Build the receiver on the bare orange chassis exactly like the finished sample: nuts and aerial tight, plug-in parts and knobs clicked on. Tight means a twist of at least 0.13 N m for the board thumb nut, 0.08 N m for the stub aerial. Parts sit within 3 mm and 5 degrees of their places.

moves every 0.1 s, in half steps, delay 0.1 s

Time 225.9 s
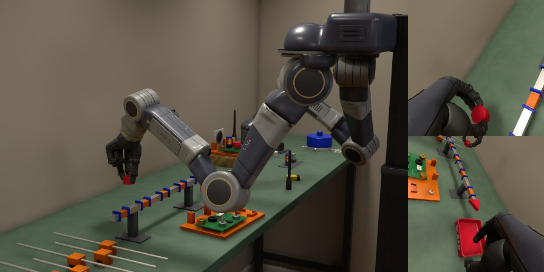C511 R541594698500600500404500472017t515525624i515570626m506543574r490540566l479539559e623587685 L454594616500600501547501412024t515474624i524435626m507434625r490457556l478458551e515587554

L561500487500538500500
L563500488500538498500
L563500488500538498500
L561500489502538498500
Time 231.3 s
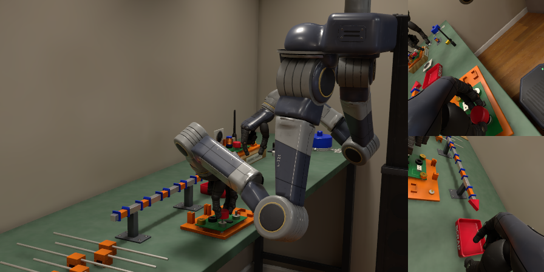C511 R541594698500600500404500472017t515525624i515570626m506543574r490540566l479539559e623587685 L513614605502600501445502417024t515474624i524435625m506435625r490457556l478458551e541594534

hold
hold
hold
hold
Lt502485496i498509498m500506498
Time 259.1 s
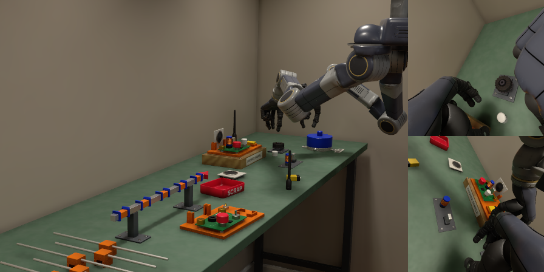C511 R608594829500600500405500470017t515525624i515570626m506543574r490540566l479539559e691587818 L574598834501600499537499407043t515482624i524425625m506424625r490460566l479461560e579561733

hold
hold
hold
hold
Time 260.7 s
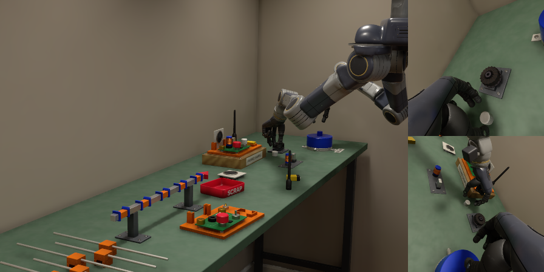C511 R625595862500600500405500470017t515525624i515570626m506543574r490540566l479539559e698579827 L575617835500600500537500407040t515481625i523426626m506425625r490460566l478461560e583568732

hold
R501500496500498500500
hold
hold
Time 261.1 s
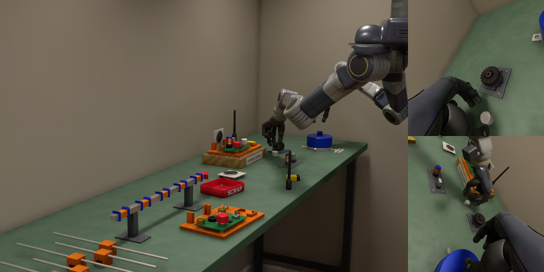C511 R625595861500600500405500469017t515525624i515570626m506543574r490540566l479539559e698579827 L575617835500600500537500407040t515481625i523426626m506425625r490460566l478461560e583568732

R500498498 L502496498
hold
hold
hold
L502516498
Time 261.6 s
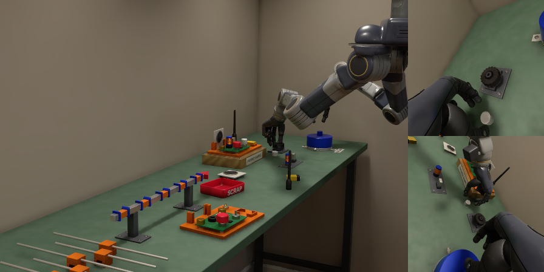C511 R625595861500600500405500469017t515525624i515570626m506543574r490540566l479539559e698579827 L575617835500600500537500407040t515481625i523426626m506425625r490460566l478461560e583568732

L501532496
L501536494
L499530496
L500516498
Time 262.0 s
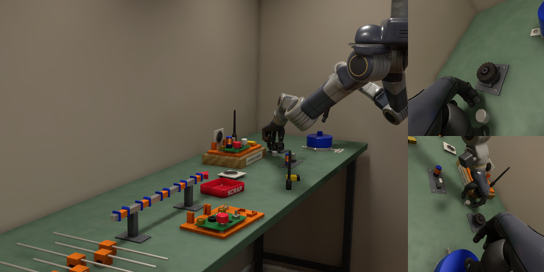C511 R625595861500600500405500469017t515525624i515570626m506543574r490540566l479539559e698579827 L575623835500600500537500407040t515481625i523426626m506425625r490460566l478461560e585570732

hold
hold
Lt500495500i500505500m500504500
L501498496t500494500i500506500
Lt500494500i500506500m500505501
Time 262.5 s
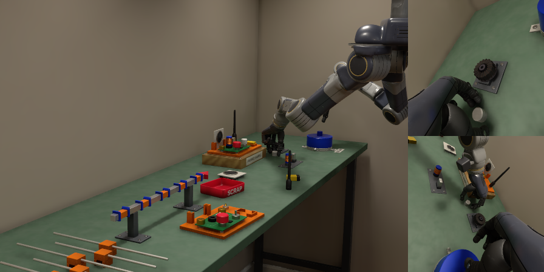C511 R625595861500600500405500469017t515525624i515570626m506543574r490540566l479539559e698579827 L575625835500600500537500407036t515479625i523428626m506427625r490460566l478461560e585570732

Lt500495500i500506500m500504500
Lt500495500i500506500m500505500
Lt500495500i500506500m500506500
Lt500495500i500506500m500505500
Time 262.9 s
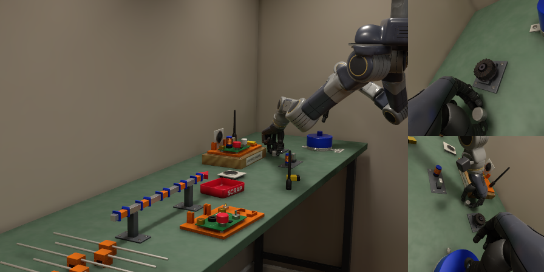C511 R625595861500600500405500469017t515525624i515570626m506543574r490540566l479539559e698579827 L575625835500600500537500407023t515472625i524436626m506433625r490460566l478461560e585570732

Lt500495500i500506500m500505500
Lt500500499i500501500m500506500
Lt500495499i500504499m500502499
Lt501486496i499507497m500504497r500499498l501500498
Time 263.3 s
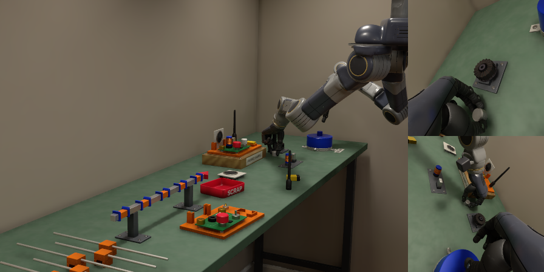C511 R625595861500600500405500469017t515525624i515570626m506543574r490540566l479539559e698579827 L575624835500600500537500407019t515472625i524439626m506438626r490460566l478461560e585570732

Lt501482495i499508497m500505497r500500497
Ll501499497
Li498508498m500507498r500500497
Lr500500497l501500497
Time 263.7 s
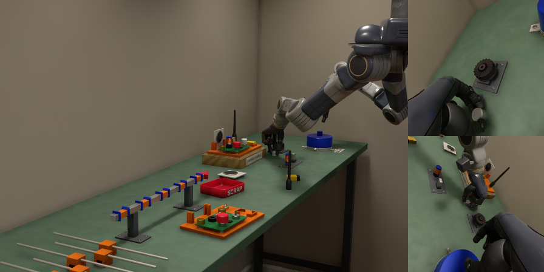C511 R625595861500600500405500469017t515525624i515570626m506543574r490540566l479539559e698579827 L575625835500600500537500407016t515469624i524440626m506437625r490460563l479461557e585570732

Lt502485496l501500498
Lr500500497l500500498
L502496498l500500498
L502488498
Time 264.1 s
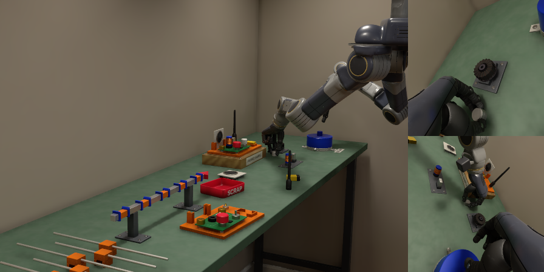C511 R625595861500600500405500469017t515525624i515570626m506543574r490540566l479539559e698579827 L575625835500600500537500407016t515469625i524440626m506437626r490460560l479460555e585570732

L502476498t503485496r500499497l500499498
L499468496
L499468496
L500480498r500499499l500499498
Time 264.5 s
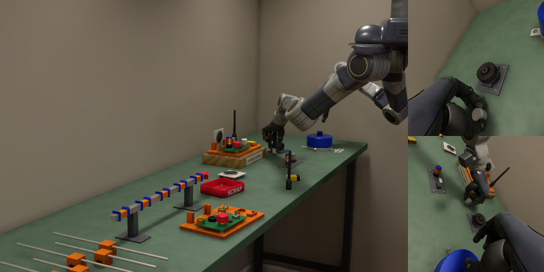C511 R625595861500600500405500469017t515525624i515570626m506543574r490540566l479539559e698579827 L575620835500600500537500407016t516469625i524439626m506437626r490459557l478459553e584569731

Le495490503
hold
Lr500499499
hold
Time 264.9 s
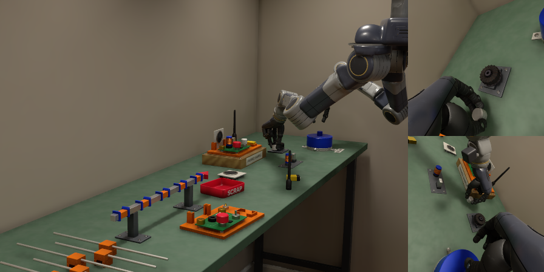C511 R625595861500600500405500469017t515525624i515570626m506543574r490540566l479539559e698579827 L575618835500600500537500407016t516469625i524439626m506437626r490458556l478459551e583568732

hold
L501468496
L500438490
L493436459500498502500t502484495i498509497m500507497r499499500
L483454424500494500500
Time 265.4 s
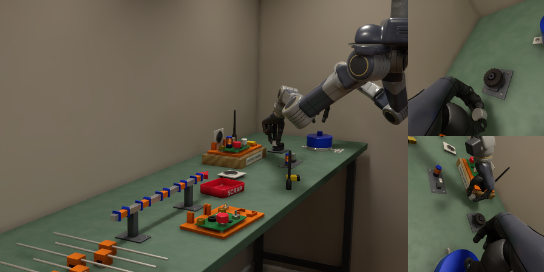C511 R625595862500600500405500469017t515525624i515570626m506543574r490540566l479539559e698579827 L575610834500600500537500407016t516469625i524439626m506437626r490458556l478459551e580568729

L478478400500488500500t502482494i498510496m499508496
L476494391500482500500t502480493i498511496m499509496e488542417
L475500389498480500500t502479493i498512496
L476502391498480500500
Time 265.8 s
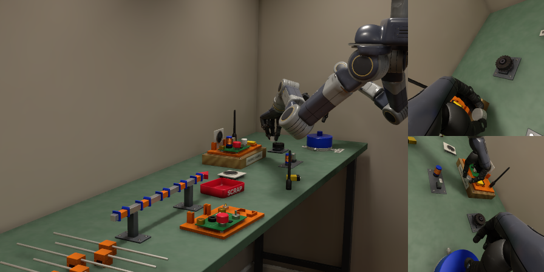C511 R624595861500600500405500469017t515525624i515570626m506543574r490540566l479539559e698579827 L569605812499600501547501412015t516469625i524440626m506438625r489457556l478459551e577577710

L476502391500480500500
R502498498 L475502389500480500500
L475502389500480498500e538536422
L475502389498480498500e545532427
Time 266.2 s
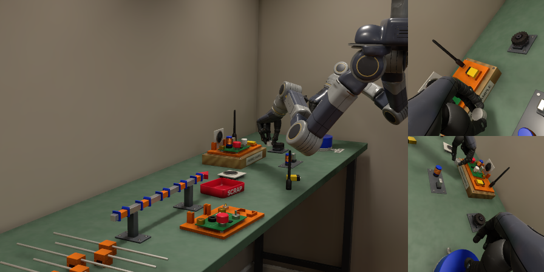C511 R625595861500600500405500469017t515525624i515570626m506543574r490540566l479539559e698579827 L564606789499600501560502420015t516469625i524440626m506438625r489457556l478459551e585587692

L475502389498480500500e559534434
L475502389500480500500e571534443
L475502389500480500500e580532454
L477502388498482500500
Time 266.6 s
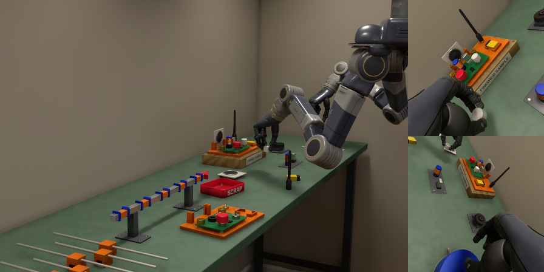C511 R625595861500600500405500469017t515525624i515570626m506543574r490540566l479539559e698579827 L558606765499600502571502430015t516469625i524440626m506438625r489457556l478459551e600594679

L475502389498480500500
L475502389500480500500
L475502389500480500500
L476502391498480500500
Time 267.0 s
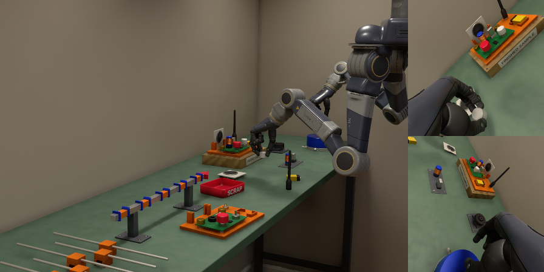C511 R625595861500600500405500469017t515525624i515570626m506543574r490540566l479539559e698579827 L552606741499600502581503442015t516469625i524440626m506438625r489457556l478459551e622599681

L476504391498482498500
L475502389500482498500
L475502389500480500500
L476502391500480502500
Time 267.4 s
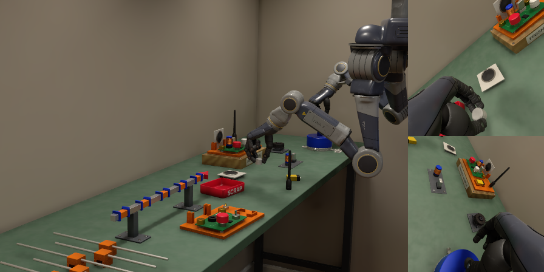C511 R625595861500600500405500469017t515525624i515570626m506543574r490540566l479539559e698579827 L546606717499600502589502454015t516469625i524440626m506438625r489457556l478459551e630599687

L476500391500480500500
L476500391500480500500
L476500391500480500500
L476502391500480500500
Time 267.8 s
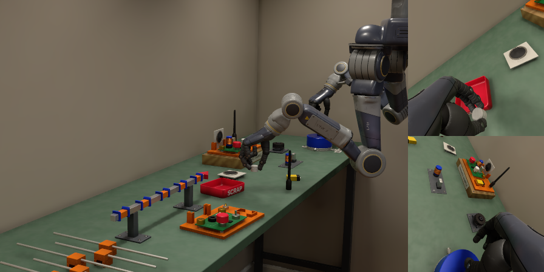C511 R625595861500600500405500469017t515525624i515570626m506543574r490540566l479539559e698579827 L540607693498600502595503468015t516469625i524440626m506438625r489457556l478459551e628599685

L476500391500480500500e478496458
L476500391500480500500t501480493e479494451
L476500391500480500500e479492451
L474500393500480502500e479490451
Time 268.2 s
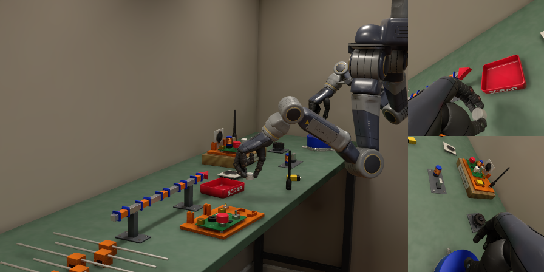C511 R625595861500600500405500469017t515525624i515570626m506543574r490540566l479539559e698579827 L534607669498600502598502483015t515469624i524440626m506438625r489457556l478459551e622598675

L476500393500480502500t501483494i499510496m500507497
L476500391500480500500t502481494i498511496m500508497
L476500393500480500500t502480493m500509497
L476500393498480502500t502479493
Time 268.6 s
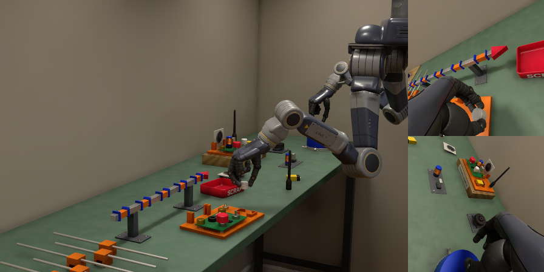C511 R625595861500600500405500469017t515525624i515570626m506543574r490540566l479539559e698579827 L529607646498600503600502498015t514469624i524440626m506437625r489457556l478459551e617594664

L477502395498482502500
L478504398500484500500e479474449
L483514424e487478462
L492524453
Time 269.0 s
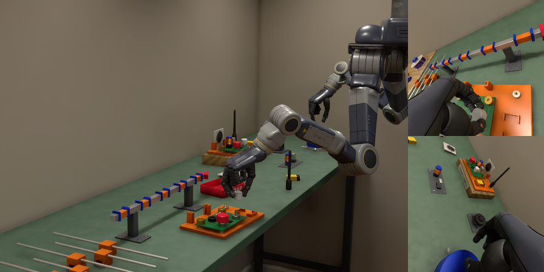C511 R624595861500600500405500469017t515525624i515570626m506543574r490540566l479539559e698579827 L523608623497600503599503511015t514469624i524440626m506437626r489457556l478459551e612589654

L498518480
L501504494
hold
hold
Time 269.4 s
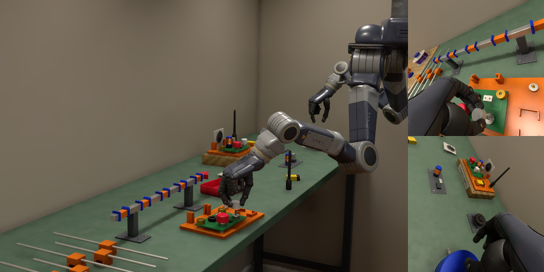C511 R624595861500600500405500469017t515525624i515570626m506543574r490540566l479539559e698579827 L522611619497600503599503511015t514469624i524440626m506437626r489457556l478459551e612589653

Lt504480493i498511496m500510496
hold
L502500502
hold
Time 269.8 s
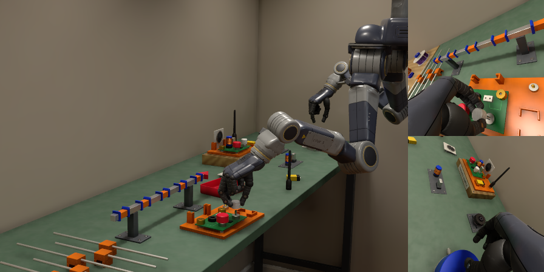C511 R624595861500600500405500469017t515525624i515570626m506543574r490540566l479539559e698579827 L522611619497600502599503511015t515469624i524440626m506438625r489457556l478459551e612589653

hold
hold
L503504503500498500500
L502508508498496500500
hold
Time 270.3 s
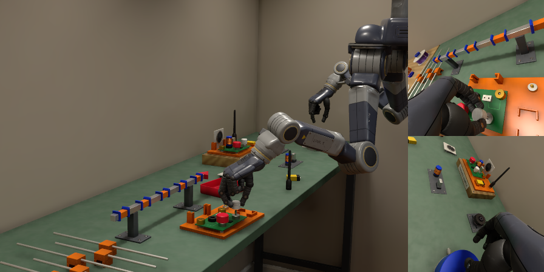C511 R624595861500600500405500469017t515525624i515570626m506543574r490540566l479539559e698579827 L522612620497600502599503512015t515469624i524440626m506438625r489457556l478459551e613590654

hold
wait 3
L504500499
L504504499
L502506500
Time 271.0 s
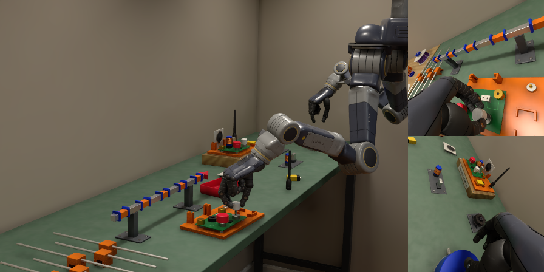C511 R624595861500600500405500469017t515525624i515570626m506543574r490540566l479539559e698579827 L522613620497600501599503512015t515469624i524440626m506438625r489457556l478459551e613590655

L502508500
L502510500
L502512500
L502510500
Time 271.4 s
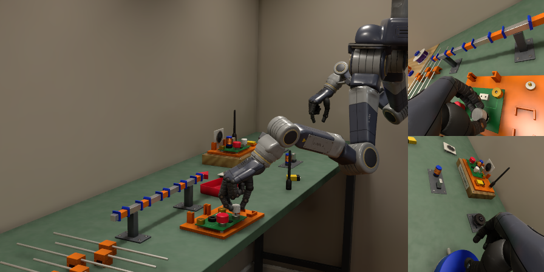C511 R624595861500600500405500469017t515525624i515570626m506543574r490540566l479539559e698579827 L522615620497600501599503512015t515469624i524440626m506438625r489457556l478459551e613590656

L500510500
L502508500
hold
L502500500
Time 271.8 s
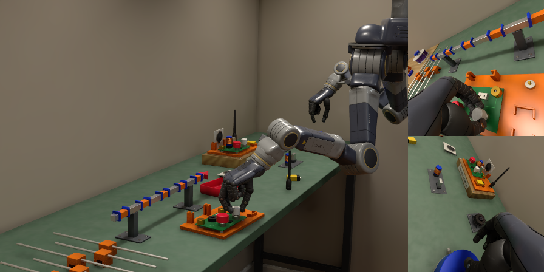C511 R625595861500600500405500469017t515525624i515570626m506543574r490540566l479539559e698579827 L522616620496600501599503512015t515469624i524440626m506438625r489457556l478459551e613591656

hold
hold
hold
hold
hold
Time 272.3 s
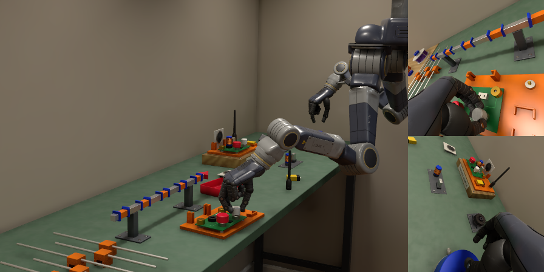C511 R625595861500600500405500469017t515525624i515570626m506543574r490540566l479539559e698579827 L522616620497600501599503512015t515469624i524440626m506438625r489457556l478459551e613591656

L502502500t502475491i498513495m500511495
L500508500t503469487i497517493m500514493
L500514500t504465485i497519492m499516492
L502518500t505462482i496520491m499518491
L502520500
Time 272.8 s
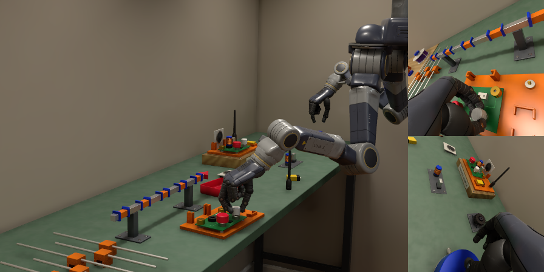C511 R625595861500600500405500469017t515525624i515570626m506543574r490540566l479539559e698579827 L522617620496600501599504512013t515468624i524442625m506439624r489457556l478459551e613591656

L502520500m499517492
L502520500
L502520498
L502520498
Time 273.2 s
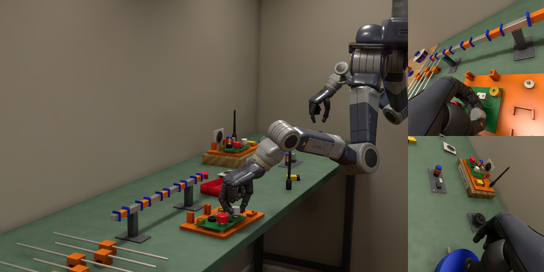C511 R625595862500600500405500469017t515525624i515570626m506543574r490540566l479539559e698579827 L522617621496600501599504512013t515468624i522441625m504439624r489457556l478459551e614591657

hold
hold
L499502496500500500500t502478492i499511496m501509496
Lt500498500i500501500m500501500
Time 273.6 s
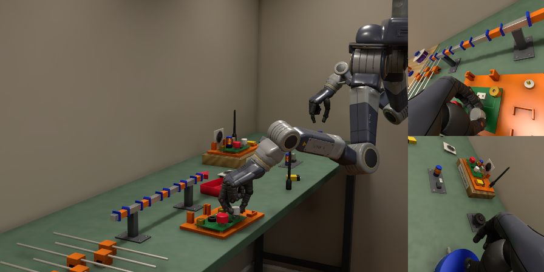C511 R625595862500600500405500469017t515525624i515570626m506543574r490540566l479539559e698579827 L522617621496600501599504512014t515468624i522441625m504439624r489457556l478459551e614591657

Lt500501500i500499500m500499500
Lt500502500i499497500m499497500
Lt500502499i499496500m500496500
Lt500506499i500492500m500492500r500501502l500501501
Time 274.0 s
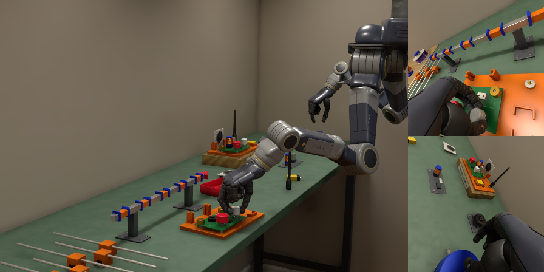C511 R624595861500600500405500469017t515525624i515570626m506543574r490540566l479539559e698579827 L522618620496600501599504512020t515472624i521438625m504436624r489457556l478459551e614591657

Lt500508500i501491500m501493501r500502503l500501504
Lt500506500i502493500m502495501r501503505l500501503
Lt500502500r500501506l501501505
Lr500500504
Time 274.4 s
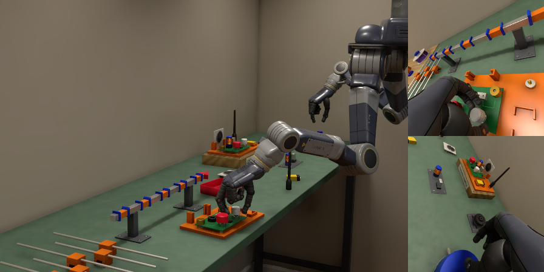C511 R624595861500600500405500469017t515525624i515570626m506543574r490540566l479539559e698579827 L522618620496600501599504512034t515478624i523429625m506430625r490460561l478460554e614591657

L502496500502500498500m501499500r500500504l500500503
L504488499l500500502
L504476499r500500502
L502462500l501500501
